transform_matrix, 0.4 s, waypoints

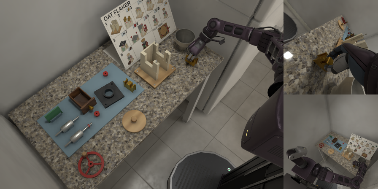R 427 -412 47, 20 -5 -98, 24 97 0, 19, tips 13 23 104, 20 54 105, 5 54 105, -8 34 48, -18 33 44. Base. Camera 288 397 1001, 24 -44 -87, -88 -48 0
matrix: -0.949 0.241 0.204 0.427 0.235 0.970 -0.054 -0.412 -0.211 -0.003 -0.977 0.047; gripper: 0.019; thumb: 0.013 0.023 0.104; index: 0.020 0.054 0.105; middle: 0.005 0.054 0.105; ring: -0.008 0.034 0.048; little: -0.018 0.033 0.044
base: 0.000 0.000 0.000

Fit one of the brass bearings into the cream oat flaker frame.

matrix: -0.948 0.242 0.204 0.426 0.237 0.970 -0.053 -0.411 -0.211 -0.002 -0.977 0.092; gripper: 0.004; thumb: 0.015 0.040 0.099; index: 0.019 0.045 0.102; middle: 0.005 0.045 0.102; ring: -0.008 0.034 0.047; little: -0.018 0.034 0.044
